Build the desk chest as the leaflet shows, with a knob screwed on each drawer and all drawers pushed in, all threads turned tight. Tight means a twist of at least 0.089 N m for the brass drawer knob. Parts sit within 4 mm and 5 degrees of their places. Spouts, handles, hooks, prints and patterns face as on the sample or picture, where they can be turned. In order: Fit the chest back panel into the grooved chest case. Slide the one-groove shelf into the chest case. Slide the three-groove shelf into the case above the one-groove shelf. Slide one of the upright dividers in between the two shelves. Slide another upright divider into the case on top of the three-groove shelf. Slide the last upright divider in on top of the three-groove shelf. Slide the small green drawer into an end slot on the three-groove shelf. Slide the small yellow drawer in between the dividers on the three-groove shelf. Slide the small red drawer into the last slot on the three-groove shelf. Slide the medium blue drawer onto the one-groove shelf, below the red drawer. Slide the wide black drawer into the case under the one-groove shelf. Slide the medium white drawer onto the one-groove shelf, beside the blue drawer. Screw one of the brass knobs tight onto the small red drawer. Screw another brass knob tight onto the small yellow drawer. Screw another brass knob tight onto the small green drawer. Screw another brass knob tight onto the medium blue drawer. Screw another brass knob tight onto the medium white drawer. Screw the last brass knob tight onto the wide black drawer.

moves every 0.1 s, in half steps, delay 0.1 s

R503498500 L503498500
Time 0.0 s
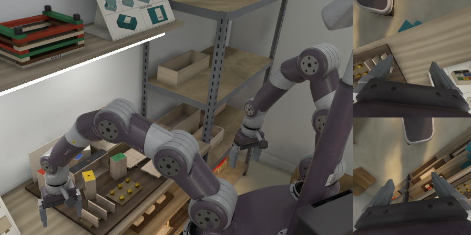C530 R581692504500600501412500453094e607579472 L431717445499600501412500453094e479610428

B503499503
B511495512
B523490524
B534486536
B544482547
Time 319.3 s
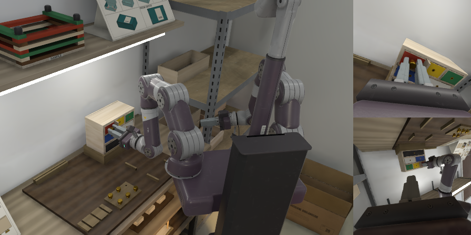C530 R547707593404526504496499400000e608627570 L447713574416499555553472580019e491645550

Re501500498 L503498499593500440500e499500502
L503498499594500437500
L501498498594500438500
L501496498594500438500
L501498498594500438500
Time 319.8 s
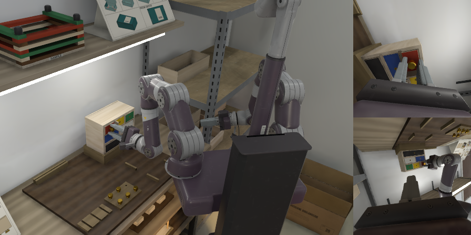C530 R547707593404526504496500400000e608627570 L447713574416499555517405524026e492645549

L501498498594500437500
L501498498594500438500
L503498499594500438500
L503498499592500438500
L501498498592500438500
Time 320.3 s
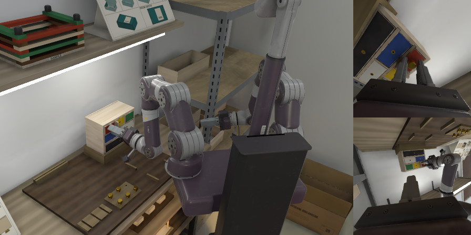C530 R547707593404526504496499400000e608627570 L447713574416499555465424445026e493645548

L501498498594500437500
L501498498594500437500
L503498499594500438500
L501498498594500438500
L501498498595500439500
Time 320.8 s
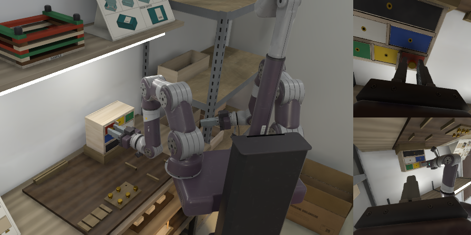C530 R547707593404526504496499400000e608627570 L447713574416499555446515417026e494644546

L501498498594500438500
L503498499594500437500
L503498499594500437500
L501498498594500438500
L501498498594500438500
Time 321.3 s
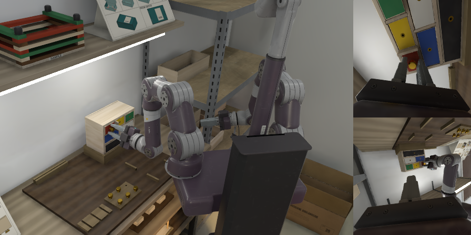C530 R547707593404526504496499400000e608627570 L447713574416500555478592467026e495644544

L501498498594500438500
Re501500498 L501498498594500438500e500502500
L501498498594500438500
L501500496594500437500
L501498498594500438500
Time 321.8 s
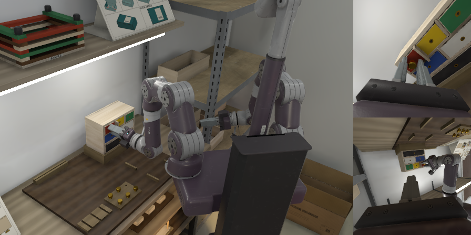C530 R547707593404526504496499400000e608627570 L447713574416499555531582548026e496644543

L503498499582500447490
L503498499520500489500
L501498498451500532500
L501498498415500556500
L501498498406500563500
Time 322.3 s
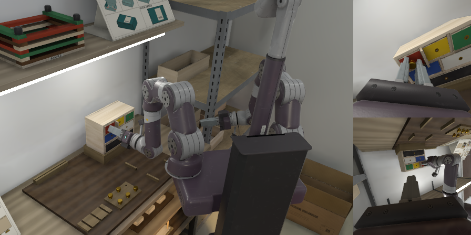C530 R547707593404526504496499400000e608627570 L447713574416500555540569561019e496644542

L501498498406500563500
L501498498406500562500
L501498496406500562500
L503498499406500562500
L503498499408500562500
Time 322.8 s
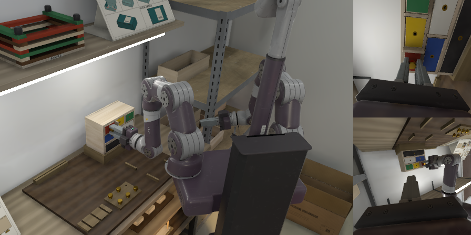C530 R547707593404526504496499400000e608627570 L447713574416500555489598483019e495644543

L501498498406500563500
L501498498406500563500
L501498498406500562500
L501498498406500562500
L501498498406500563500
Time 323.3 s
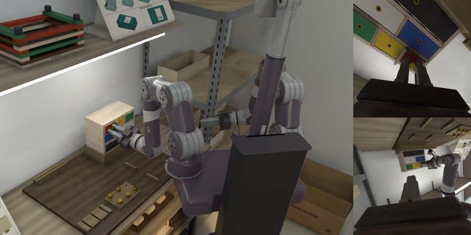C530 R547707593404526504496499400000e608627570 L447713574416499555448535422019e494644545

L501498498406500562500
L501498498406500562500
L501498498406500563500
L503498497406500562500
L503498497408500562500
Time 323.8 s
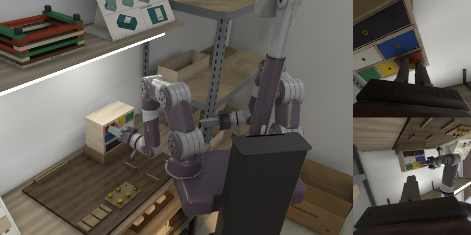C530 R547707593404526504496499400000e608627570 L447713574417499555457439434019e493644546

L501496498406500563500
L501498498406500563500
L501498498406500562500
L501498498406500563500
L501498498408500562500
